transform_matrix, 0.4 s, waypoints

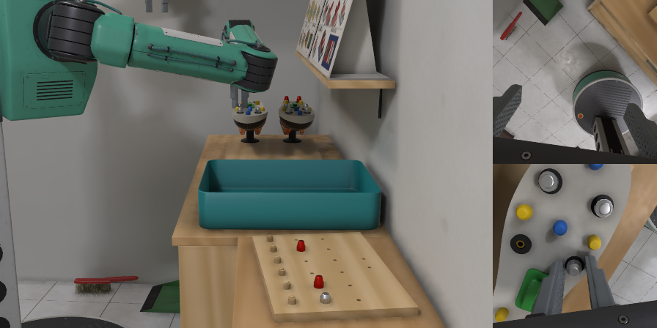R 622 -29 162, 0 0 -100, -100 -2 0, 23. L 552 373 437, 0 0 -100, 0 -100 0, 110. Base. Camera -349 -1546 431, 53 81 -24, 84 -55 0
right matrix: 0.017 -1.000 0.000 0.622 -1.000 -0.017 -0.005 -0.029 0.005 0.000 -1.000 0.162; gripper: 0.023
left matrix: 1.000 0.000 -0.002 0.552 0.000 -1.000 -0.002 0.373 -0.002 0.002 -1.000 0.437; gripper: 0.110
base: 0.000 0.000 0.000

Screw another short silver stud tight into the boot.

right matrix: 0.258 -0.966 0.002 0.622 -0.966 -0.258 0.001 -0.029 0.000 -0.002 -1.000 0.162
left matrix: 1.000 0.000 -0.001 0.552 0.000 -1.000 -0.001 0.373 -0.001 0.001 -1.000 0.437
